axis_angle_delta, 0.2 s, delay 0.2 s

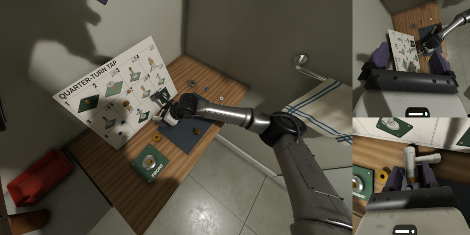R 513 33 34, 14 58 -80, 91 -40 -13, 48. L 530 104 518, 48 -54 -70, -87 -42 -27, 94. Base. Head -4 62. Camera 225 -5 576, 47 -4 -88, -8 -100 0

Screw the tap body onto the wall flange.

right position: 0.0 0.0 0.0; gripper: 0.0
left position: 0.0 0.0 0.0
base: 0.0 0.0 0.0
head: 0.2 -0.1
